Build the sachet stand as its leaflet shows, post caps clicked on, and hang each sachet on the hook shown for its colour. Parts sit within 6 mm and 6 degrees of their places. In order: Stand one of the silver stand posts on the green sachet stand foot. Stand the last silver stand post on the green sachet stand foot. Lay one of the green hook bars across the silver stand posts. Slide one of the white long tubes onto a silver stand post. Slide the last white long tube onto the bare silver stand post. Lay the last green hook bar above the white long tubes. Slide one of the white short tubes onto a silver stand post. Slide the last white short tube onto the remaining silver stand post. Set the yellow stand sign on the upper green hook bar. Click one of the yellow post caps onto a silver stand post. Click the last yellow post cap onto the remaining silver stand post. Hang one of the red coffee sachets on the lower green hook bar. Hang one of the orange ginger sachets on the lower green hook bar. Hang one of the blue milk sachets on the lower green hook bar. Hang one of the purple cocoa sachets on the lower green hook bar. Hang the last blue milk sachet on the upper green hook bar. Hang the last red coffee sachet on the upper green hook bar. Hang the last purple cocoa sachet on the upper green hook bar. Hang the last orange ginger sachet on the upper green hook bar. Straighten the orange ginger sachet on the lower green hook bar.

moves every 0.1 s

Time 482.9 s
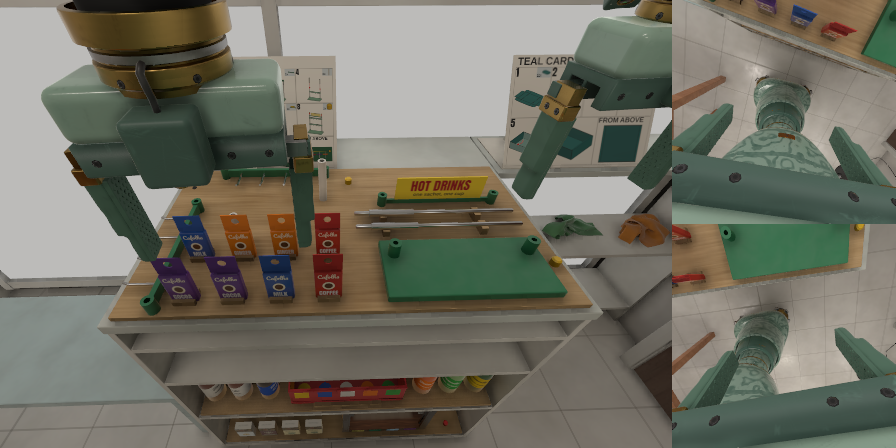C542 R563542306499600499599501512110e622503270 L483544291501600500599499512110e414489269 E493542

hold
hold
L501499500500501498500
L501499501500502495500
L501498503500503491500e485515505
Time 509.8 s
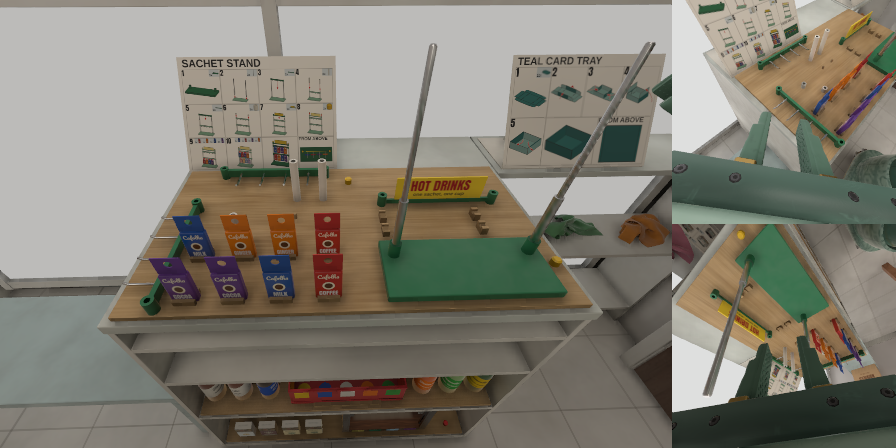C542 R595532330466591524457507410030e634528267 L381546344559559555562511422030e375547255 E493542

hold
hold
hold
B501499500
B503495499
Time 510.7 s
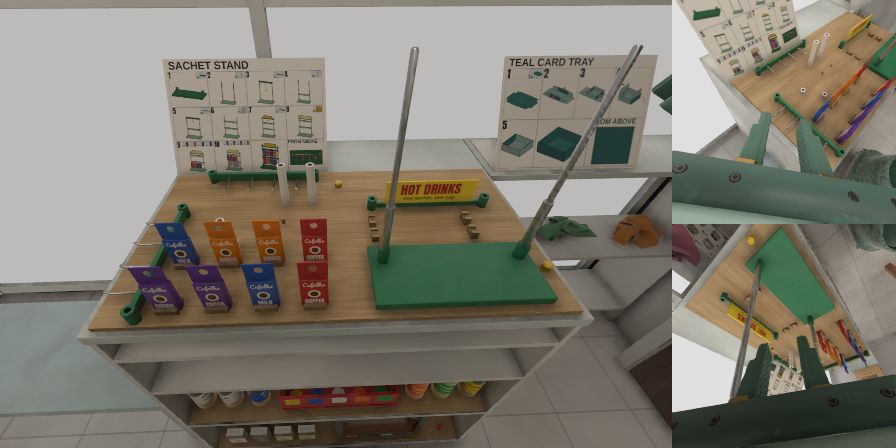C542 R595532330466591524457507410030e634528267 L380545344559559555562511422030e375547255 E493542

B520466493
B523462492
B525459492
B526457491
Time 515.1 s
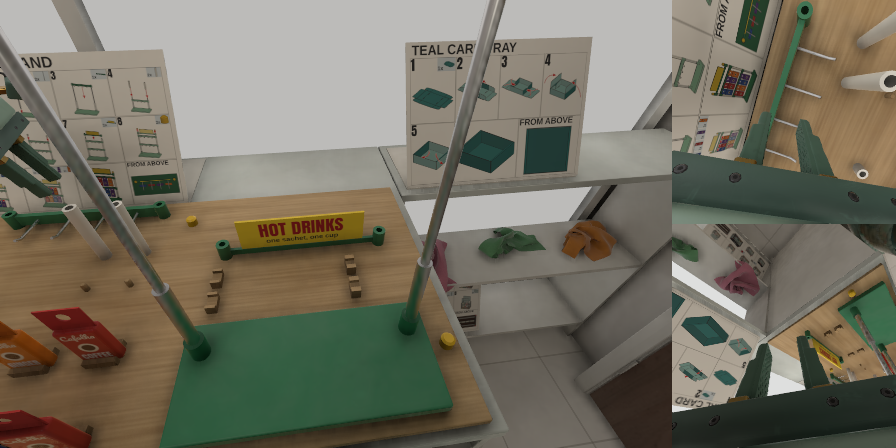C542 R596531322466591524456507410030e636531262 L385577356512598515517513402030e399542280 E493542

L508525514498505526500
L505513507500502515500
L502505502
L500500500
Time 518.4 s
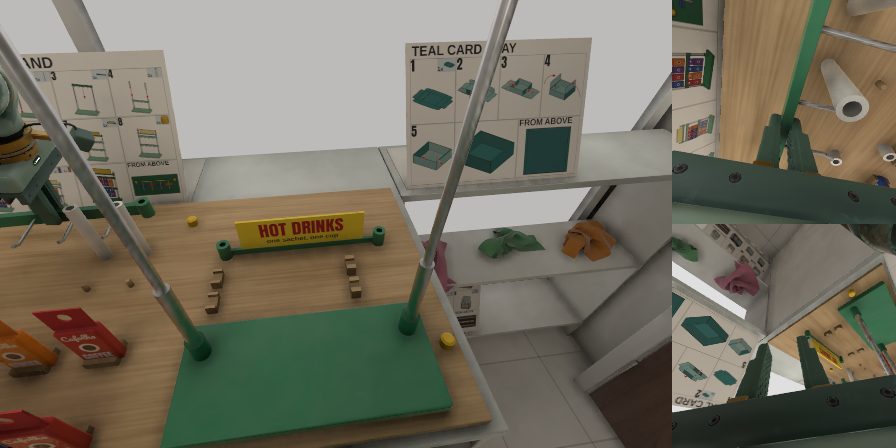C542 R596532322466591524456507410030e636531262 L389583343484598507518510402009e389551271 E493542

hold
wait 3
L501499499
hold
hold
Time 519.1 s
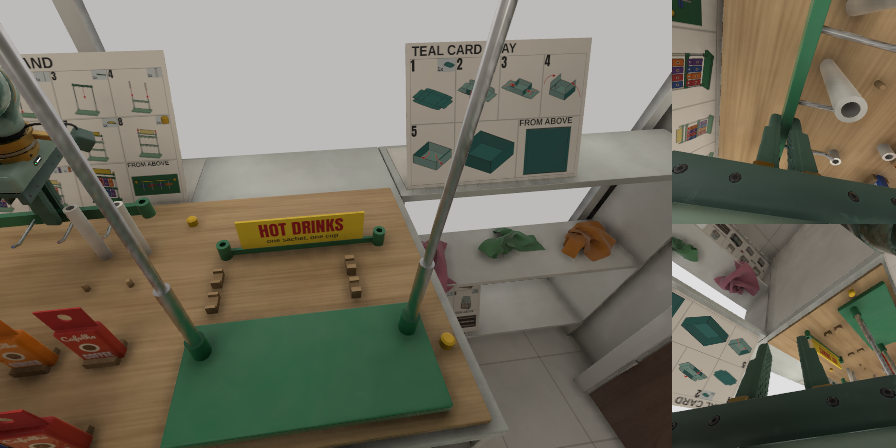C542 R595532322466591524456507410030e636531262 L389583343484598507518510402009e389551271 E493542

hold
R500499499 L500498499
R500496499e500498500 L500495499e500495499
R500492498e499494500 L500492499e501491498
R500489498e499489498 L500488499e502487498
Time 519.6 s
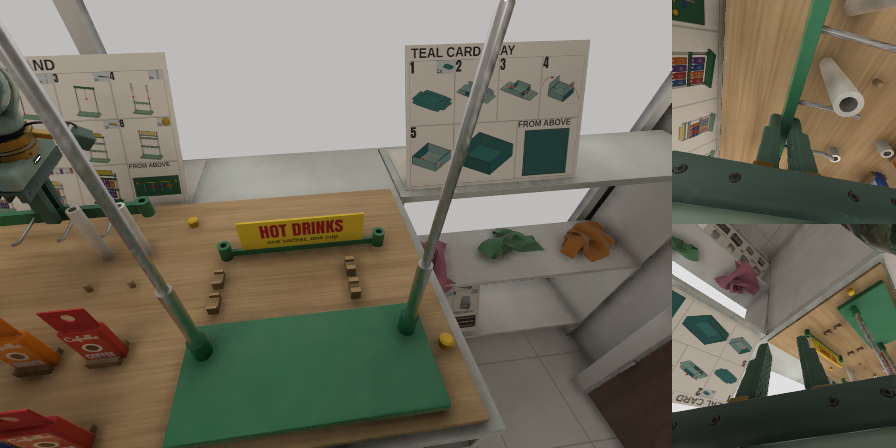C542 R595531323466591524456507410030e635531263 L389583344484598507518510402009e389551271 E493542

R500486498e499485497 L500484499501500500500e503484498
R500482499e499482497 L500481499e505480498
R500479499e499479497 L500478499e506477498
R500477498e498477497 L500476499e507475499
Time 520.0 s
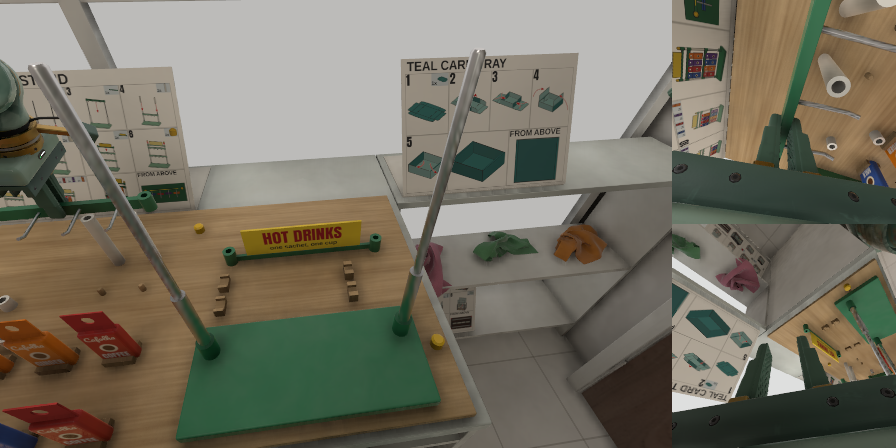C542 R595531326466591524456507410030e634532266 L388582348484598508518510402009e390551274 E493542

R500474499e498475498 L500473499e507474499
R500472499e497474498 L500472499e507472499
R500474499501500500500e498475498 L500474499e507474499
R500477499e499477497 L500477500e507476499
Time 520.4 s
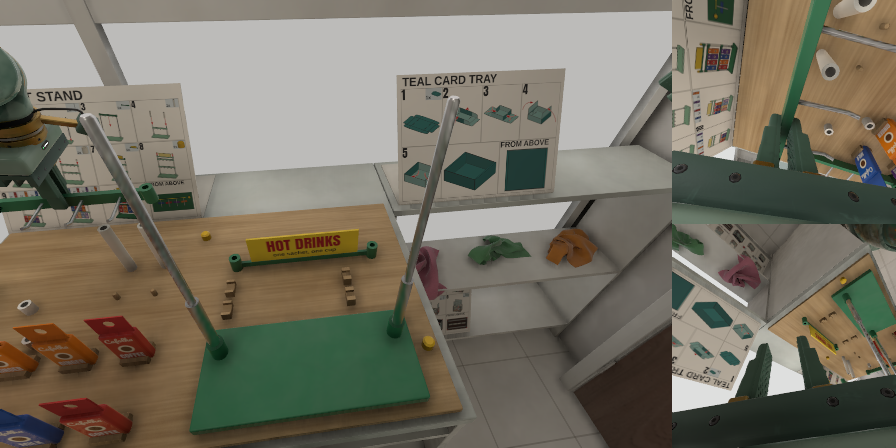C542 R594530330466591524457508410030e633530269 L388581351484598508518510402009e393549278 E493542

R501479499e499478497 L500478500e507478499
R500478499e498478498 L500478500e507477499
R500479499e499478497 L501478499e507477499
R500479499e499477497 L500478499e507477499
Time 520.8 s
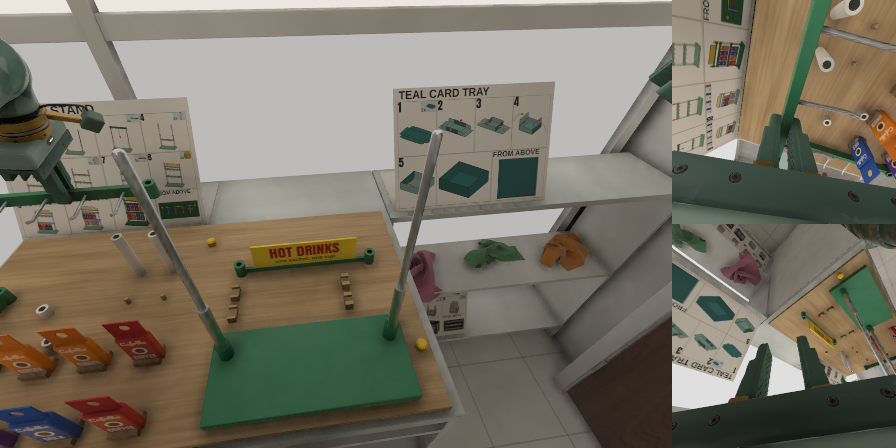C542 R594530333466591524457508410030e632530271 L387581355484598507518510402009e395548281 E493542

R500480500e499478497 L500479499e507478499
R500479500e499477498 L500477500e507476499
R500477500e498476498 L500476500e507475499
R500477499e498476498 L500476500e507476500
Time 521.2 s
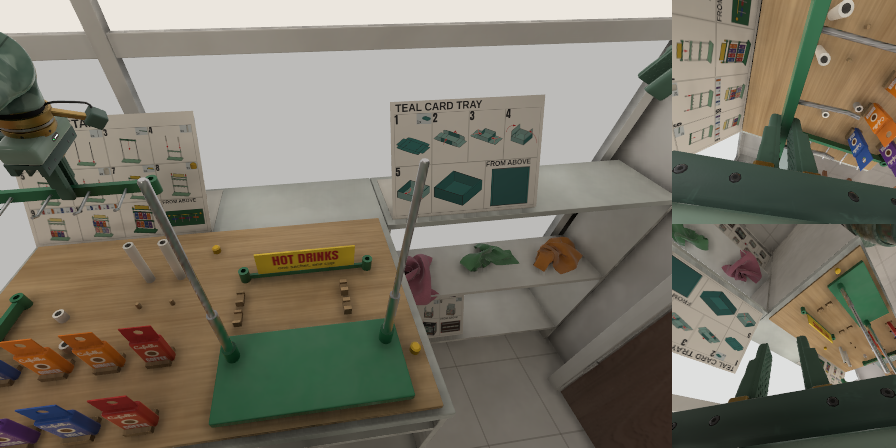C542 R594530336466591524457508410030e631529273 L387581358484598508518510402009e398547284 E493542

R500480499e499479498 L500479499e506479499
R500481499e499479498 L500480499e506479499
R500480500e499478498 L500480500e507477499
R500477499e498476498 L500477500e507475500
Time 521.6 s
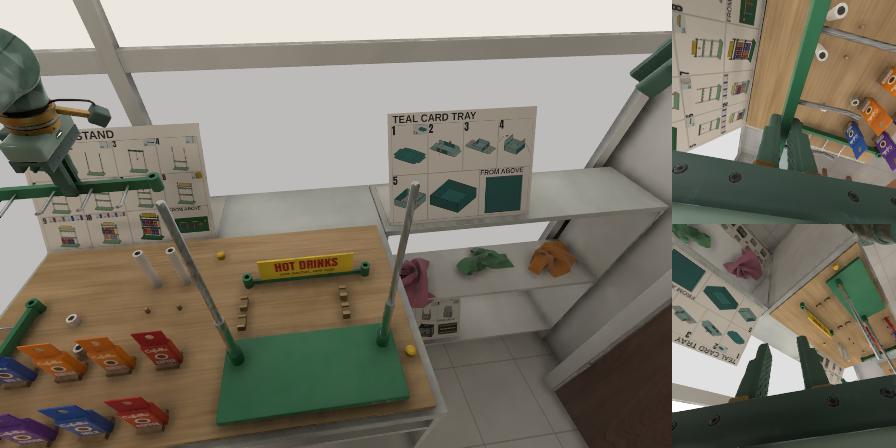C542 R593530339466591524457508410030e630529275 L387582360484598507518510402009e401547286 E493542

R500479499e499478499 L500479499e506478500
R500480499e499479498 L500479499e506478500
R500480500e499478498 L500479500e506477500
R500481500500500500500e499480499 L500480500e506478500
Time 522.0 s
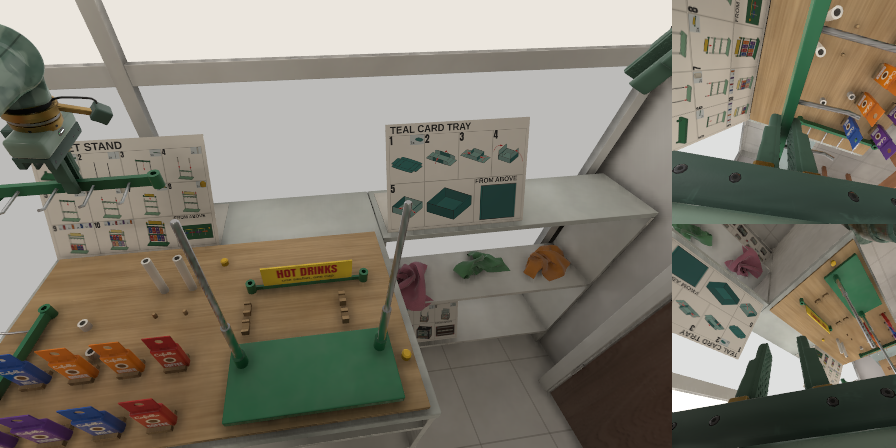C542 R593530341466591524457508410030e629527276 L386581362484598507518510402009e403545288 E493542

R500481499e499480499 L500480500e506479500
R500481499e499481499 L500481500e506479500
R501480499e499480499 L500480499e506479500
R500479500e499478499 L501478499e506477500
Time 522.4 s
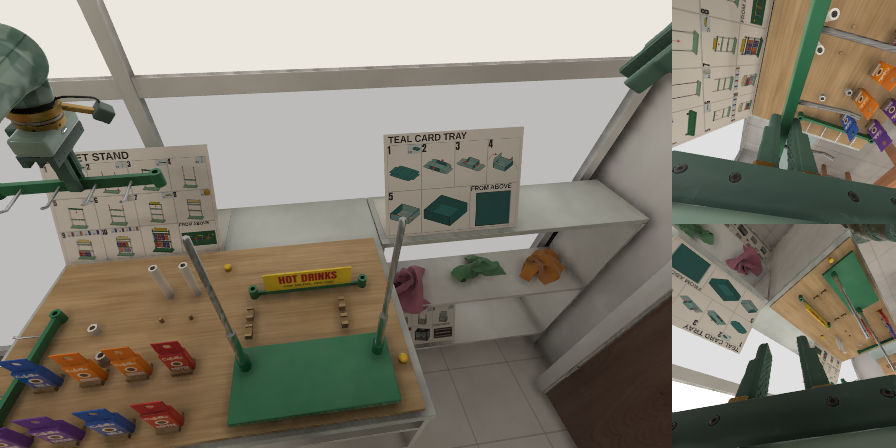C542 R593531342466591524457508410030e629528278 L386582364484598507518510402009e405545290 E493542

R500477500e499476499 L500476499e506474501
R500476499e499475499 L500476500e507473501
R500476499e499475499 L500476500e507473501
R500477500e499476499 L500476500e506474501
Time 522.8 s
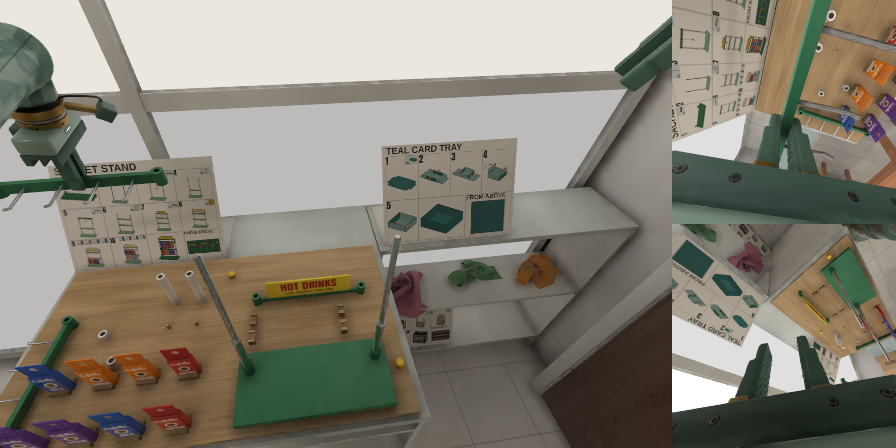C542 R593531344466591524457508410030e628527279 L386582366484599507518510402009e408544292 E493542

R500480500e499478499 L500478499e505477500
R500479499e499478499 L500478499e505476501
R500478499500500500500e499477499 L500478500e506475501
R500480499e499480499 L500480500e506477501
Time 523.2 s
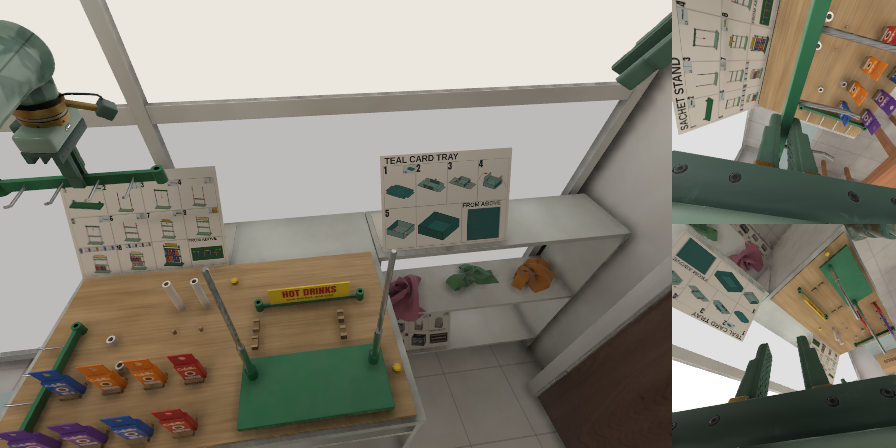C542 R593530345466591524457507410030e628526279 L386582367485599507518510402009e410542293 E493542

R500482499e500481500 L500481499e505480501
R500480500e500479499 L500478499e505477501
R500476500e500476499 L500476499e505473501
R500476499e499475499 L500476499500500501500e505472501
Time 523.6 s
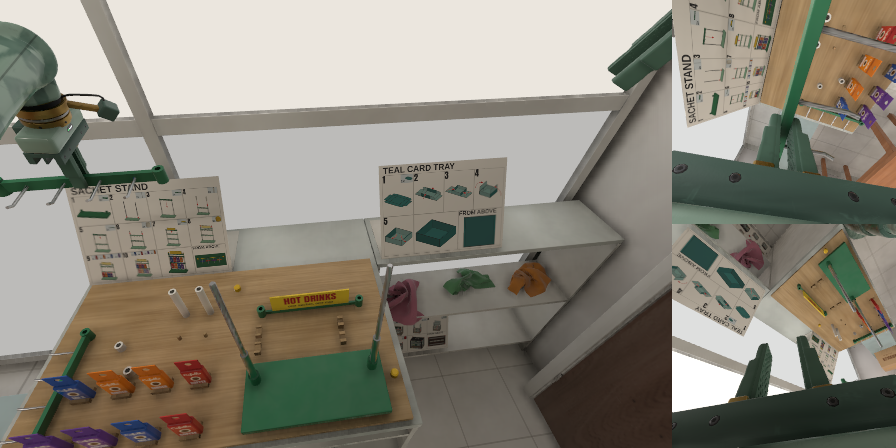C542 R592531346466591524457507410030e628527280 L386583367484599507518510402009e412542294 E493542

R501478499e500478499 L500478499e505475501
R501480499e500479499 L500479500e505477501
R500482500e500480499 L500481500e504479501
R500485499e501483499 L500484500e503482500
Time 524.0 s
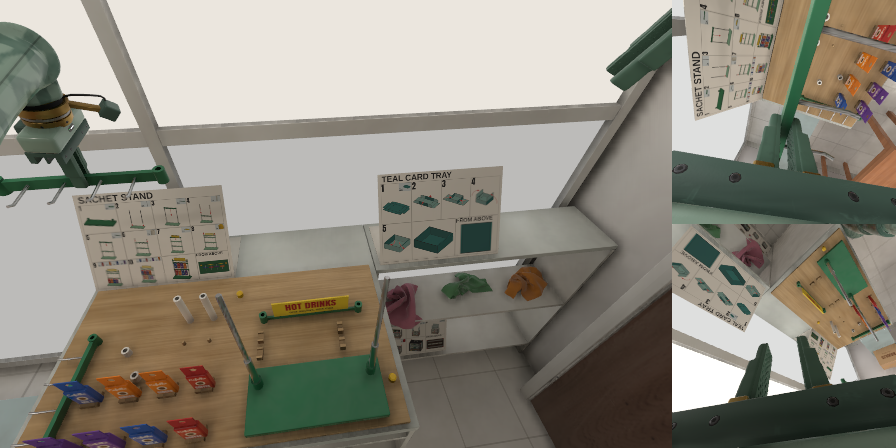C542 R592531347466591524457507410030e627526280 L386583368484598507518510402009e414540295 E493542

R500488499e501486499 L500487499e502485500
R500492499e501490499 L500491499e501490500
R500496499 L500495499e501496500
hold
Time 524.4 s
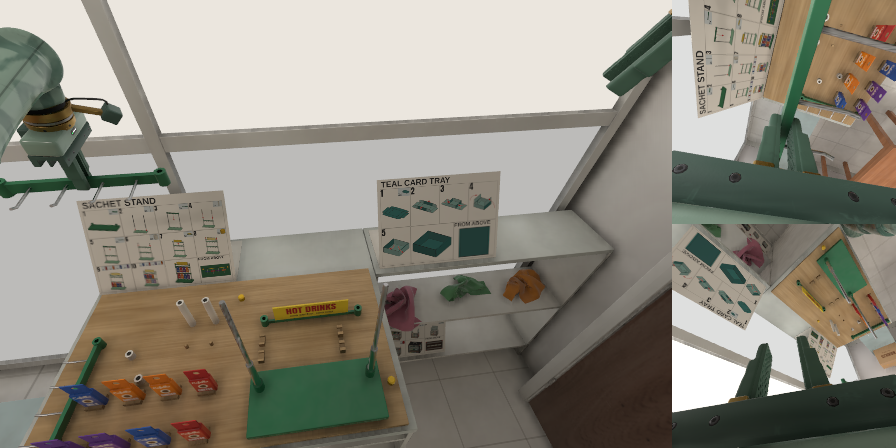C542 R593533347466591524457507410030e628526279 L386584368484598507518510402009e414540295 E493542

hold
hold
R500498499 L500498499
hold
R500496499 L500496499
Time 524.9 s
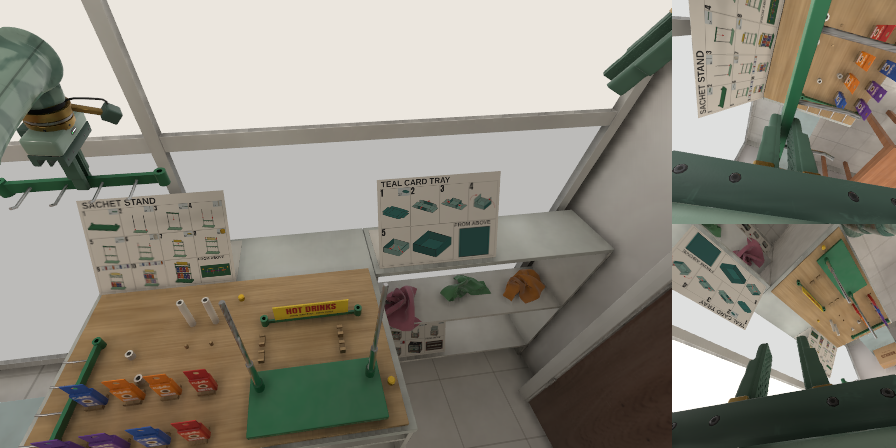C542 R593533347466591524457507410030e628526279 L386584368484598507518510402009e414540295 E493542

R500490499e500489499 L499489499e503491501
R500482499e500481499 L499480499e506482502
R500477499e499478500 L500476499e506476502
R501480499e500480501 L500479499e505478501
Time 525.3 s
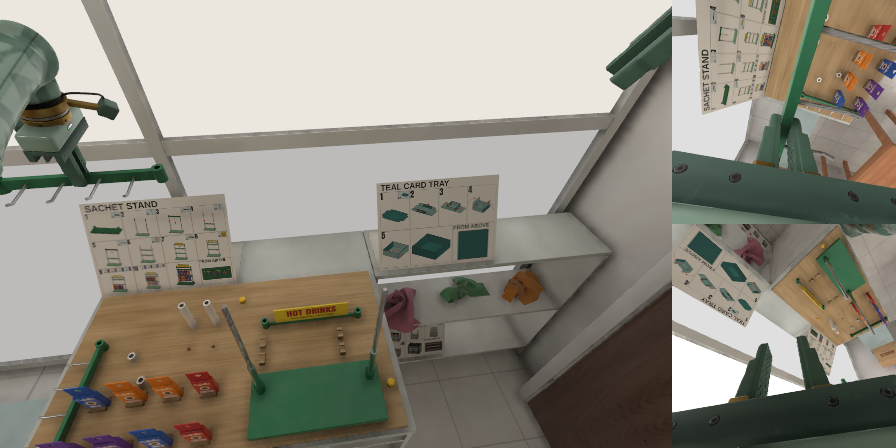C542 R592531347466591524457507410030e627524279 L386582368484598507518510402009e416538296 E493542

R501482499e501481500 L500481499e503480501
R500487499e503483499 L500486500500499500500e502486500
Le503494501
hold
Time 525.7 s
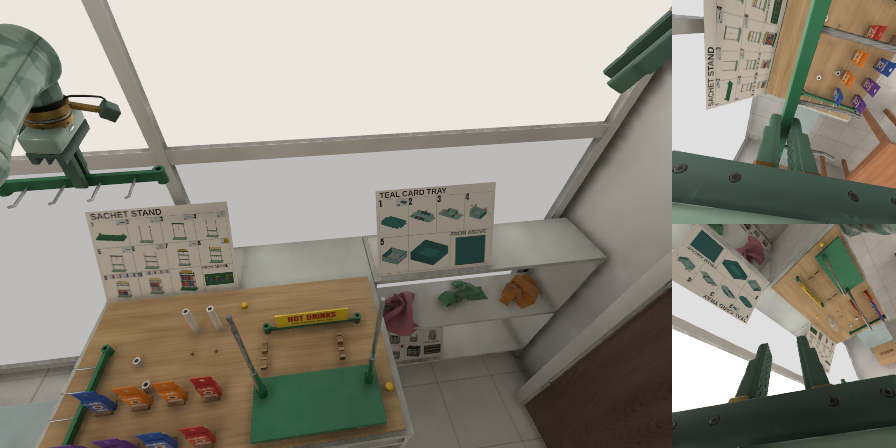C542 R592533347466591524457507410030e628524279 L386584368484598507518510402009e416539296 E493542

hold
hold
hold
L509504495500502499500
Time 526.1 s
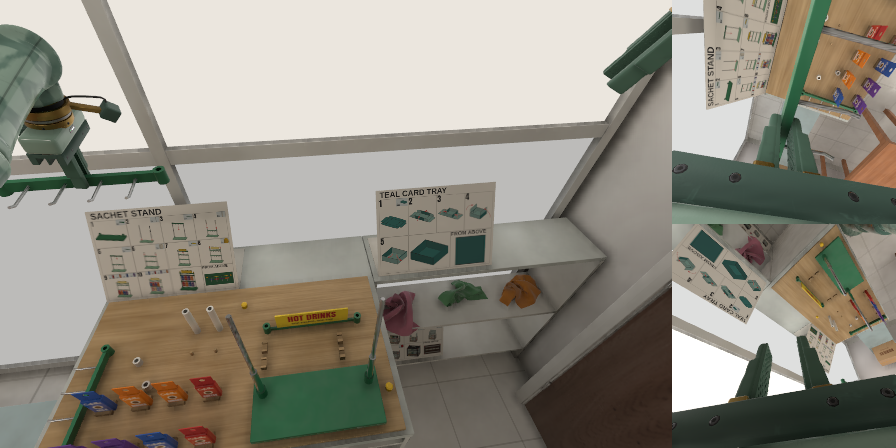C542 R592532347466591524457507410030e628524279 L386584368484598507518510402009e416539296 E493542

L517509491500503499500
L521521485500509498500
L525533479499517497500
L527544475498526496500
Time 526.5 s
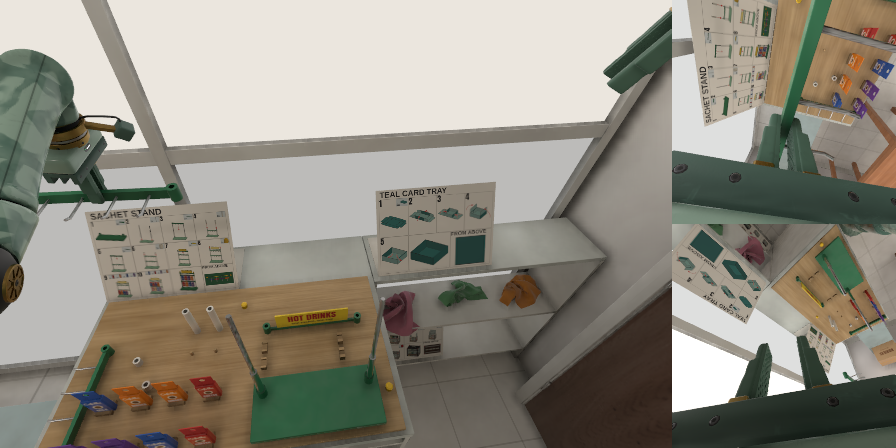C542 R592532347466591524457507410030e628524279 L394592363487599510505510401009e413563291 E493542

L528549475498532495500
L530547475497536494500
L533542474496537493500
L538530476495534494500e501526481
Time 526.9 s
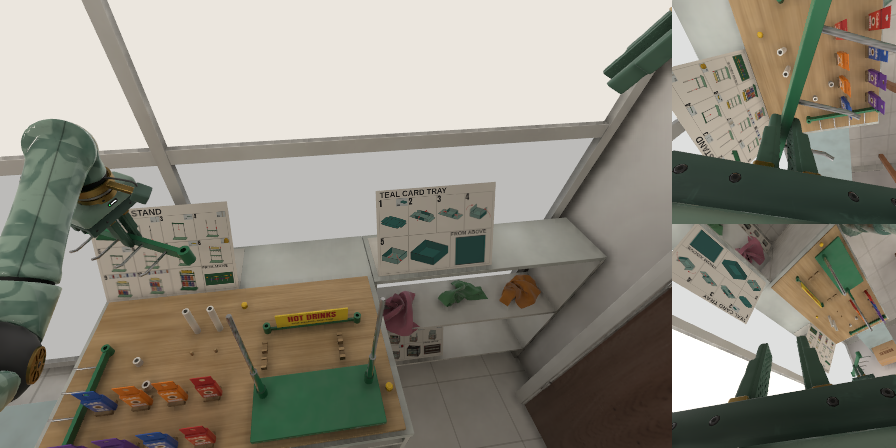C542 R592532347466591524457507410030e628524279 L406611353499599510459509409009e412583280 E493542

L543519478495529496500e495514486
L549507479496523497500e487503490
L555498479496517497500e483493495
L557491481496509498500e482481503
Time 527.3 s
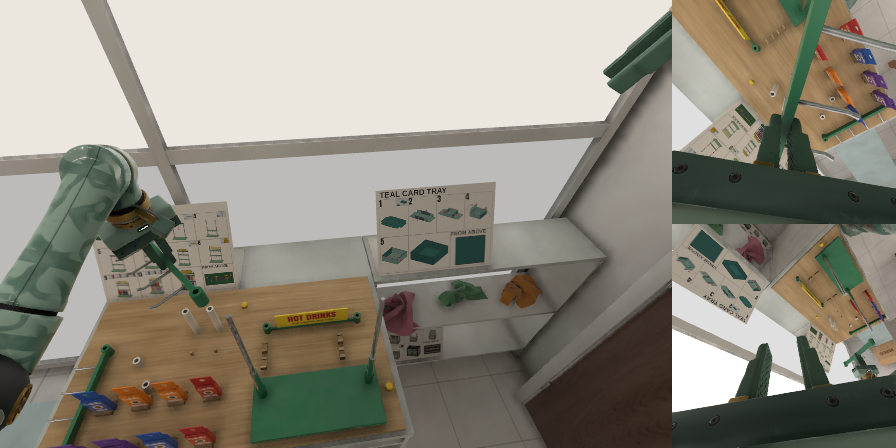C542 R592532347466591524457507410030e628524279 L424615345505600505431507428009e408586276 E493542

L558486482497502499500e487477509
L557484482498496500500
L557483483499491500500
L558484483499486501500
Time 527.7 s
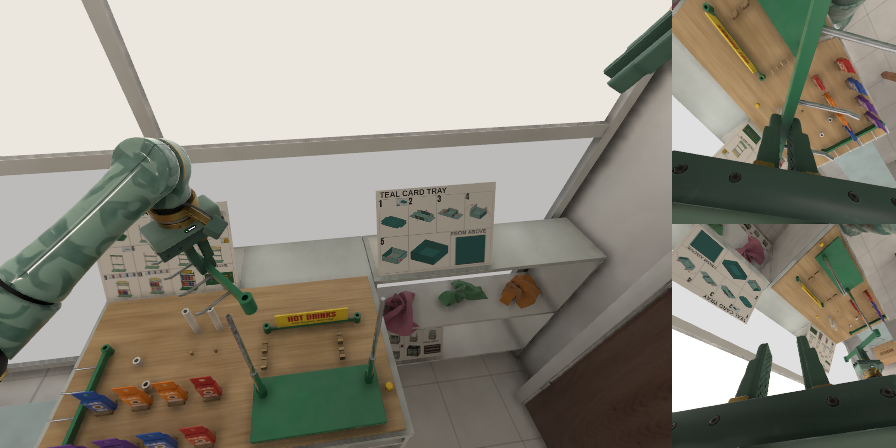C542 R592532347466591524457507410030e628524279 L448609338504600503434505425009e406578280 E493542

L558486482500481502500
L557489481500476503500
L557493480500473503500e527481522
L555500478500469504500e534482522
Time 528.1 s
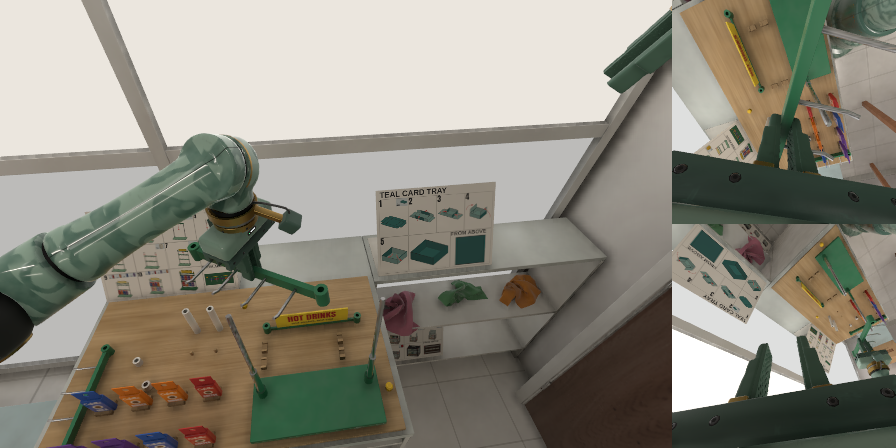C542 R592532347466591524457507410030e628524279 L471604331498600503462503408009e415569289 E493542

L553506476500466505500e536484519
L545510479499468505500
L534511482499473503500
L520508488499483502500
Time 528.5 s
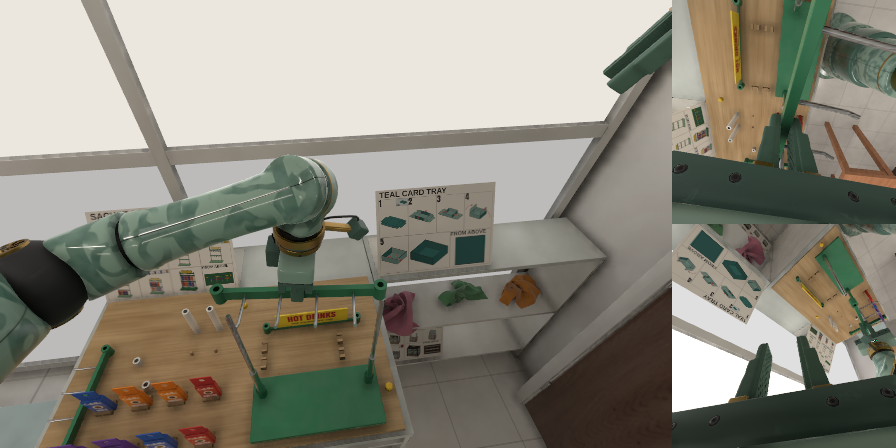C542 R592533347466591524457507410030e627524279 L489609323490599500506501400009e428564296 E493542

L507503494500493501500
hold
L499499500500500499500
hold
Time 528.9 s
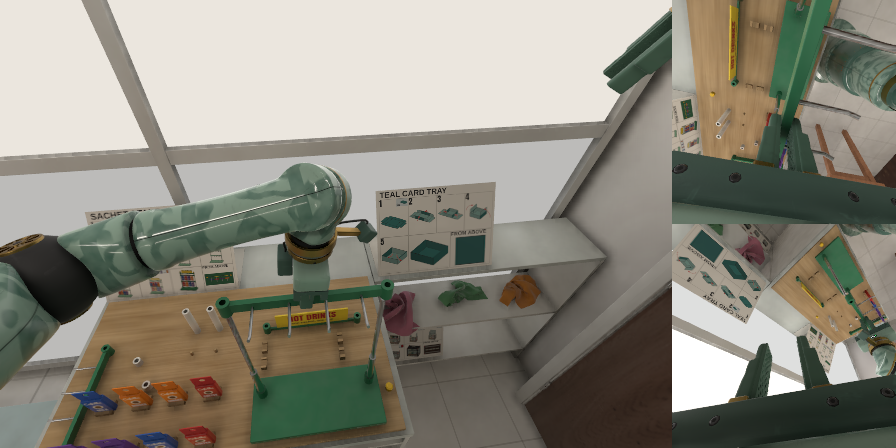C542 R592532347466591524457507410030e628524279 L492610321489599499512500401009e430563296 E493542

hold
L499504500500500501500
L498509501499499501500
L498511501
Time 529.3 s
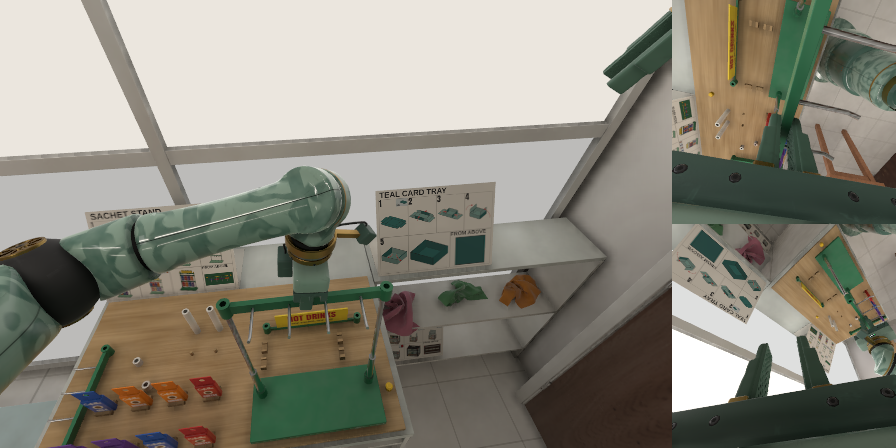C542 R592532347466591524457507410030e628524279 L491612322489599498512500401009e430565296 E493542

L499509501
L500507500
L500506499
L500504499
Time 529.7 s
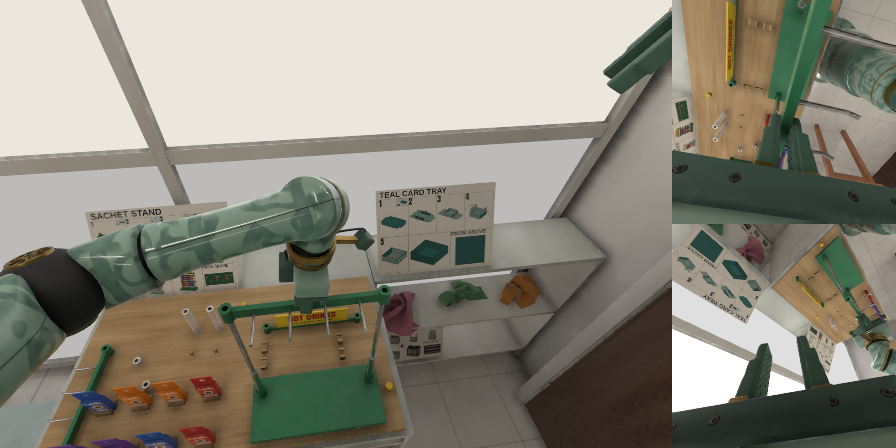C542 R592532347466591524457507410030e628524279 L491615322489599498513499401009e431567295 E493542

hold
hold
L500508500
L500518500
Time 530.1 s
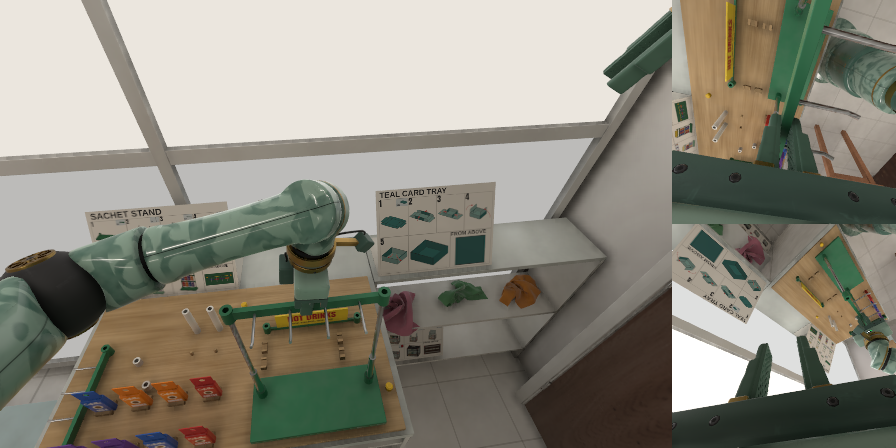C542 R592532347466591524457507410030e628524279 L491617322489599498513499401009e431568295 E493542

L500529499e505524491
L500535500e506528488
L500540499500500500500e507529486
L500542499
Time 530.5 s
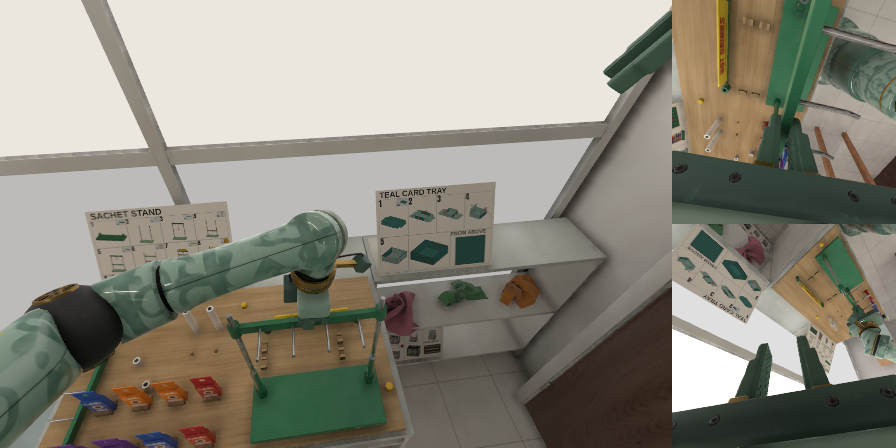C542 R592532347466591524457507410030e628524279 L491631322488599497513499401009e433579290 E493542

L500542499
L500542500
L500542500
L500542500
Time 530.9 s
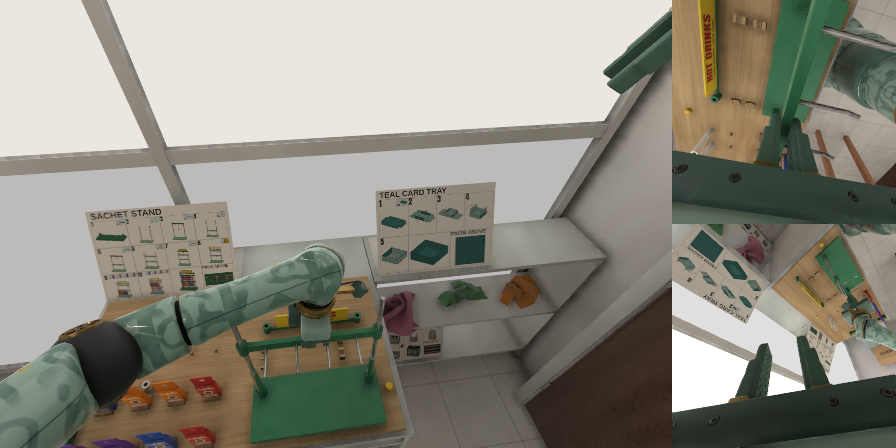C542 R592532347466591524457507410030e628524279 L491649322488599497513498401009e437588285 E493542

L500542500501501500500
L500541500
L500534500
L500526500
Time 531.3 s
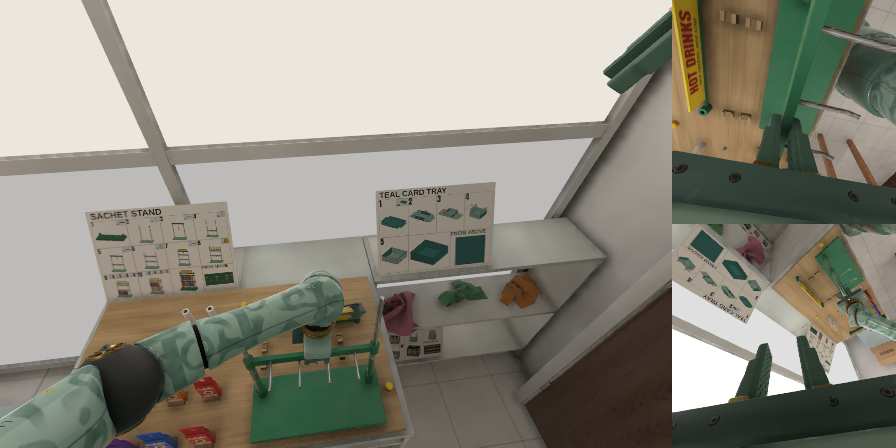C542 R592532347466591524457507410030e628524279 L491666322488599497513498401009e442593280 E493542

L500518500
L500512500501500500515
L501506500
hold
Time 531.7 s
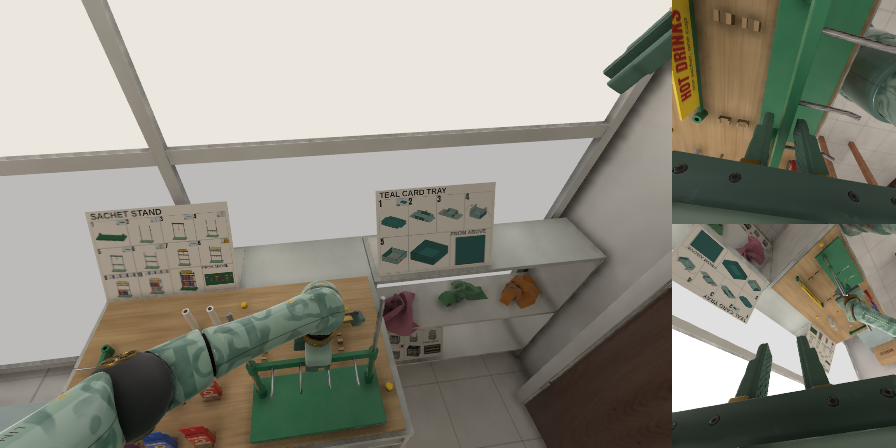C542 R592532347466591524457507410030e628524279 L491672323488599498513499401024e445595279 E493542

hold
hold
hold
L501485499
L502470500500500500509
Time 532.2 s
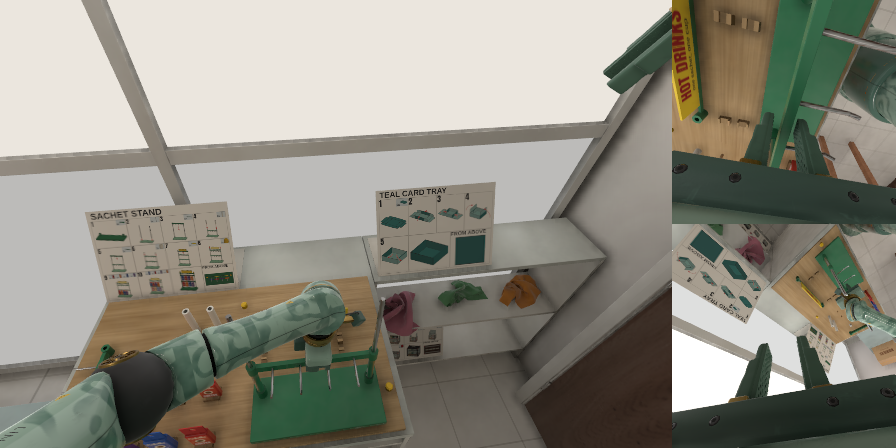C542 R592532347466591524457507410030e628524279 L491670322488599498513499401024e444594279 E493542

L497461505500499499500
L489460510500497499513
L478459515500495498500
L470460519500493496500
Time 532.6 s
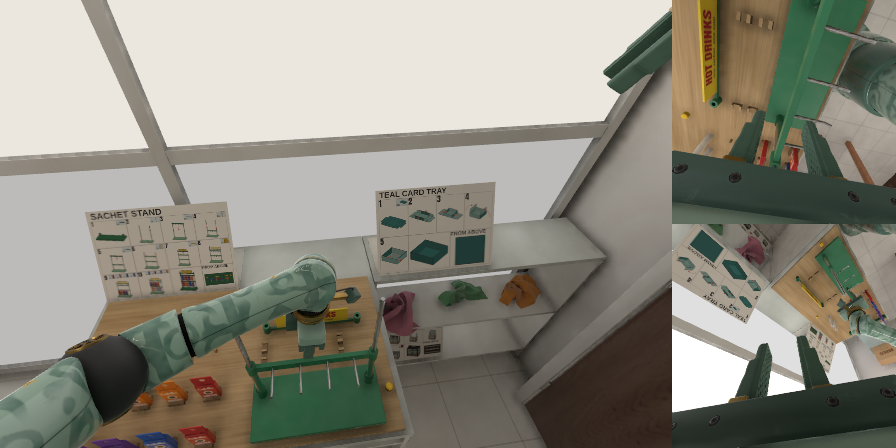C542 R592532347466591524457507410030e628524279 L487654326490599498516500401042e436590283 E493542

L463464521501491494500
L459467521501488492500
L456471521502486490500
L454474521504484489500
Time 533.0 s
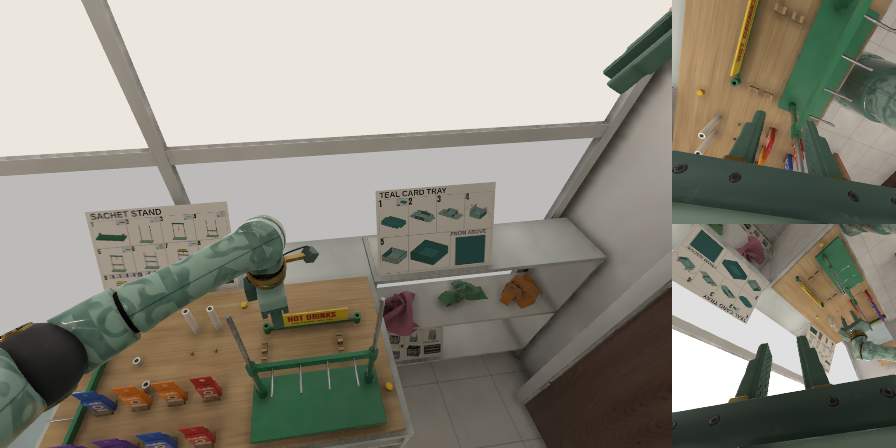C542 R592532347466591524457507410030e628524279 L471640335501600500531499405042e420584283 E493542

L453478520506482487500
L452481519507480486500
L450485518509477485500
L449487519512475484500
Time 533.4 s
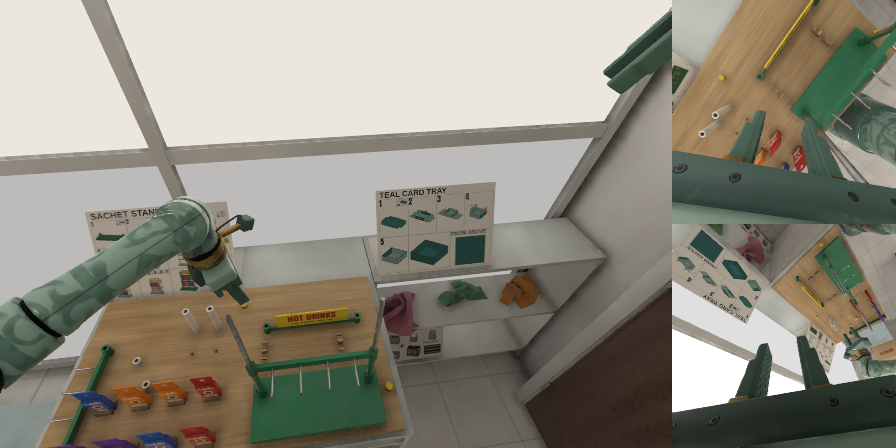C542 R592532347466591524457507410030e628524279 L451632343519597513557500418042e402582274 E493542

L448490518516474483500
L447492518518473484500
L446492519520473486500
L447492520521475487500
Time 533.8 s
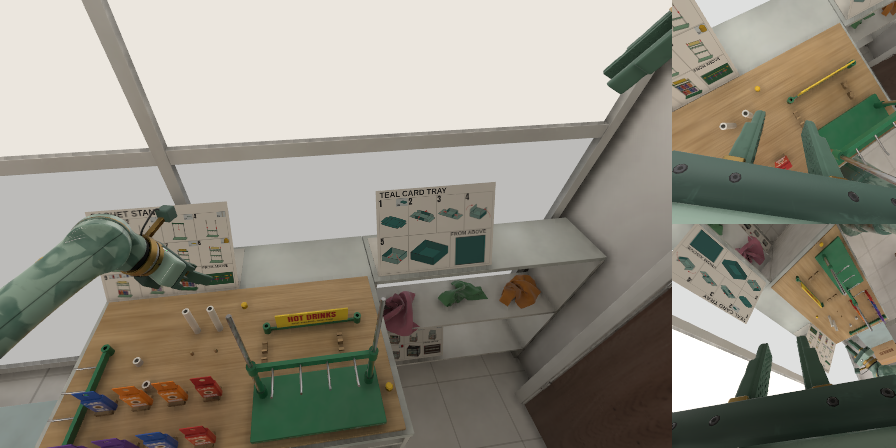C542 R592532347466591524457507410030e628524279 L429629352529584545584500446042e389584258 E493542

L456492518519480491500
L467492515514486494500
L483495510508493497500
hold
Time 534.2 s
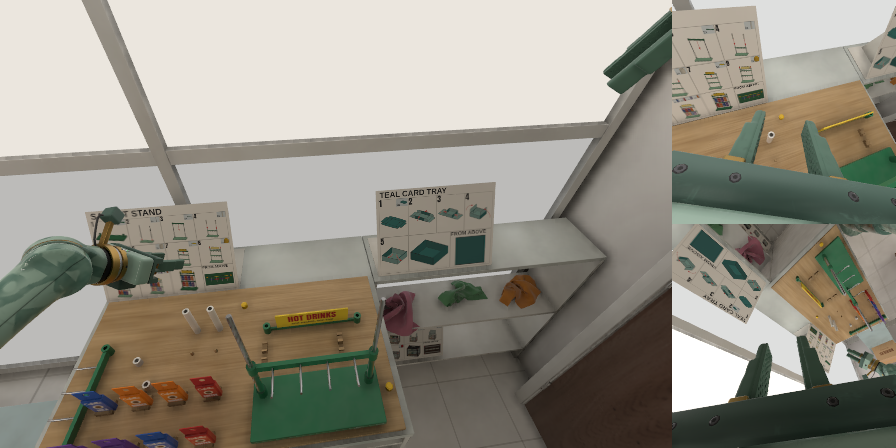C542 R592532347466591524457507410030e628524279 L415626358525570566594500465042e386586250 E493542

L500500500501499500500
hold
hold
L501500500
